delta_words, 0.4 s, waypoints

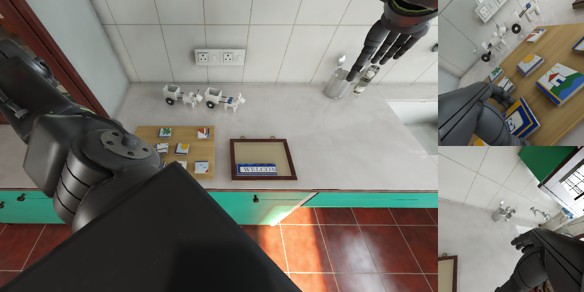R 280 191 324, 0 100 0, 72 0 69, 81, tips 13 -10 103, 18 89 104, 3 90 105, -11 90 102, -24 88 86. L -256 634 342, 0 100 1, -5 1 -100, 60, tips 12 -3 105, 20 -75 105, 5 -76 105, -9 -34 55, -18 -33 50. Base. Head 46 55. Camera 658, 0 82 57, 100 0 0

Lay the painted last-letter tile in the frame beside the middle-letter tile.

R right 0 tipaway 0 L down 2 tipaway 0 close 1t500500500i500500500m500500500r500500499l500500500 B500500500
